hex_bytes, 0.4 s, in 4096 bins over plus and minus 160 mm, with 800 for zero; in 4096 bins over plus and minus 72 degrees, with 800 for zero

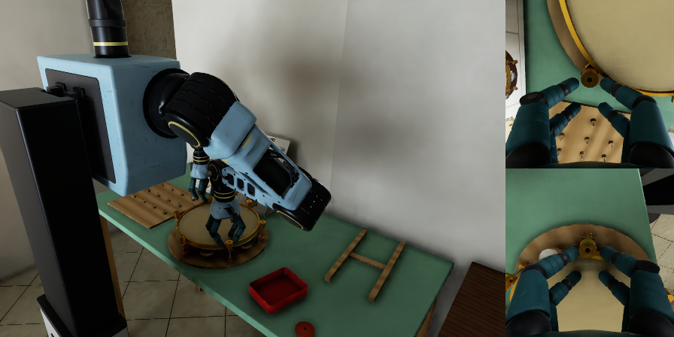R -80 572 846, 0 100 1, -92 0 -39, 25, tips 18 -21 131, 19 20 131, -19 20 131, -19 -20 131. L -183 571 1120, 0 100 0, -46 0 -89, 25, tips 19 20 131, 19 -21 131, -19 -20 131, -19 20 131. Base. Camera 651, 0 38 92, 100 0 0

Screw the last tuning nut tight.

8757E48047FE816800C6380080080080080080080080080080080080088480A7FD800800800C55800800800800800800800800800800800800800800800
